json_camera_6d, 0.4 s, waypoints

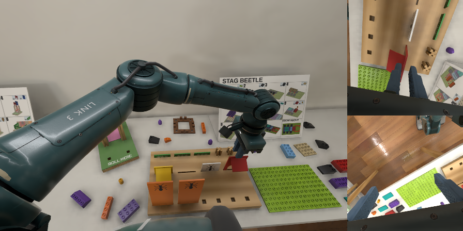R 439 197 232, 0 74 67, -96 -18 20, 110. L 221 125 522, 0 73 68, -7 -68 73, 16. Base. Camera 582, 0 -75 -66
{"right": {"position": [0.439, 0.197, 0.232], "rotation": [-0.267, 0.645, -0.716, -0.964, -0.181, 0.197], "gripper": 0.110}, "left": {"position": [0.221, 0.125, 0.522], "rotation": [-0.998, 0.047, -0.050, -0.069, -0.678, 0.732], "gripper": 0.016}, "base": [0.000, 0.000, 0.000]}

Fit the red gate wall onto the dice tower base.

{"right": {"position": [0.439, 0.197, 0.232], "rotation": [-0.267, 0.645, -0.716, -0.964, -0.181, 0.197], "gripper": 0.110}, "left": {"position": [0.222, 0.140, 0.534], "rotation": [-0.998, 0.047, -0.050, -0.069, -0.678, 0.732], "gripper": 0.016}, "base": [0.000, 0.000, 0.000]}
